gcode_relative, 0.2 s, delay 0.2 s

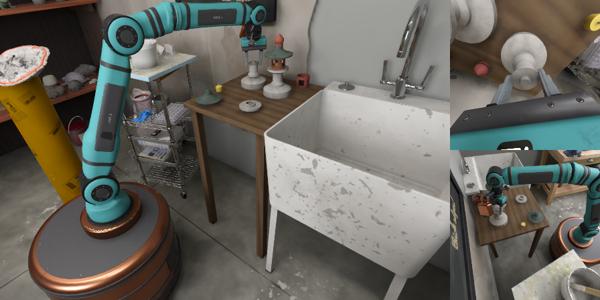R 882 -115 949, 11 13 -98, -76 65 0, 53. Camera -43 -983 1326, 52 64 -57, 74 -67 -7

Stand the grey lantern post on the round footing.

G91 G1 X-0.4 Y0.7 Z-2.5 A0.0 B0.0 C0.0 S42.7
